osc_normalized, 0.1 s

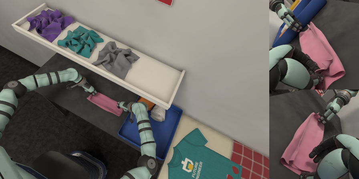R 589 -96 841, 0 9 -100, 13 99 8, 30, tips 13 18 104, 18 61 105, 3 61 105. L 586 145 822, 1 -9 -100, -11 99 -9, 0, tips 13 -35 103, 17 -48 105, 3 -48 105. Base. Camera 292 -223 1776, 45 12 -89, 46 -88 12

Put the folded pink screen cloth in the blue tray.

[0.002, 0.000, -0.033, 0.011, 0.000, 0.002, 0.25, 0.000, 0.000, 0.000, 0.000, 0.000, 0.000, 0.000, 0.000, 0.000, 0.000, 0.000, 0.000, 0.000, 0.000, 0.000, 1.00, 0.000, 0.000, 0.000, 0.000, 0.000, 0.000, 0.000, 0.000, 0.000, 0.000, 0.000, 0.000]
